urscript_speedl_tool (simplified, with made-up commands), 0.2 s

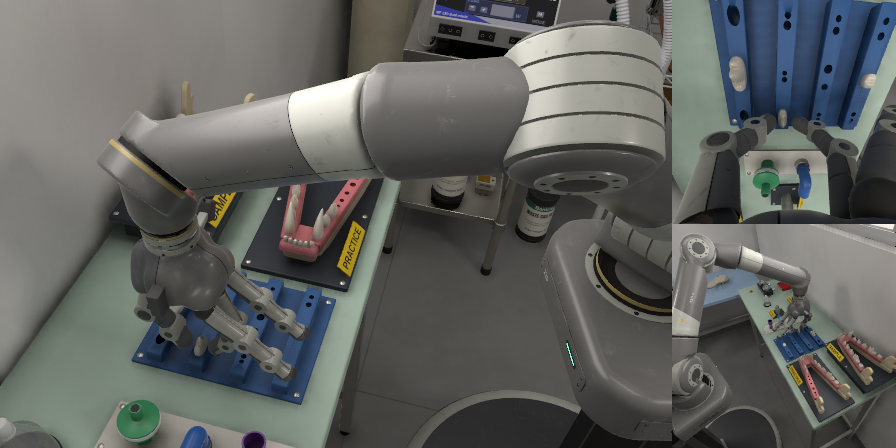R -139 696 505, 7 100 -1, 97 -7 -25, 21, tips 0 -23 176, 30 124 158, 0 21 179, -30 125 157. Base. Camera 746, 3 70 72, 100 -5 0

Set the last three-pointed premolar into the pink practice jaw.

speedl(in_tool([0.000, 0.000, 0.008, 0.00, 0.00, 0.00]), a=5)
rq_move(220)
set_thumb([0.000, 0.000, 0.000])
set_index([0.000, 0.000, 0.000])
set_middle([0.000, 0.000, 0.000])
set_ring([0.000, 0.000, 0.000])
set_base([0.000, 0.000, 0.00])
